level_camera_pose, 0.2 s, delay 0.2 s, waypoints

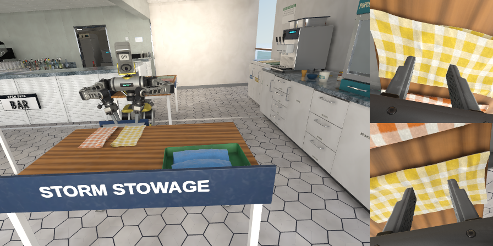R -509 481 1296, 27 96 -1, 4 0 100, 45. L -363 482 1291, -24 97 1, -4 0 -100, 44. Base. Camera 1377, -2 38 93, 100 6 0
R373620574527596499504500600045 L409621573476597501496500400044 B500500500

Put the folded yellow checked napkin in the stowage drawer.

R378628565525597499504500600045 L409628565474597501497500400044 B499500500
